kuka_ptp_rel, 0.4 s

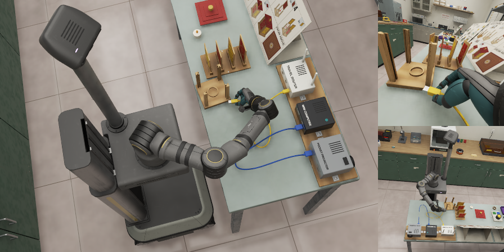R joints 45 84 74 87 147 -65 138, 439 141 41, -52 14 -84, 26 96 0, 3, tips 12 29 104, 14 51 105, 6 38 53. Torso joints 582. Base. Camera 193 -569 1705, 1 37 -93, 97 -24 -8

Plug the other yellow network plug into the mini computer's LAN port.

PTP_REL {A1 0.14, A2 -0.50, A3 0.37, A4 0.20, A5 0.29, A6 -0.26, A7 0.31}
GRIP(0.0)
SET_thumb({thumb_x 1.5, thumb_y 0.3, thumb_z -0.5})
